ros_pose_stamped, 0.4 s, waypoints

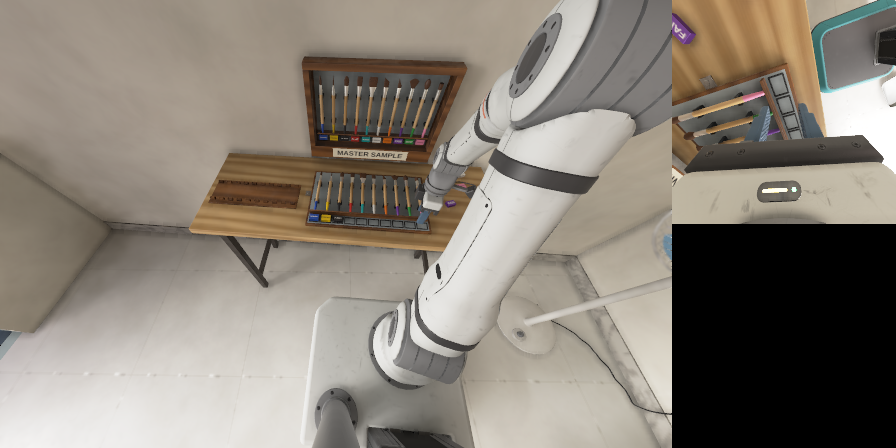R 443 -88 70, 0 1 -100, -98 22 0, 41. Base. Camera -6 155 655, 55 4 -83, 8 -100 0
pose: {position: {x: 0.4432, y: -0.0878, z: 0.0701}, orientation: {x: -0.624, y: 0.781, z: 0.004, w: 0.001}}
gripper: {position: 0.0407}
base: {forward: 0.0000, left: 0.0000, turn_left: 0.000}

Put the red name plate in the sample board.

pose: {position: {x: 0.4418, y: -0.1939, z: 0.0603}, orientation: {x: -0.319, y: 0.948, z: -0.001, w: 0.001}}
base: {forward: 0.0001, left: 0.0000, turn_left: 0.000}
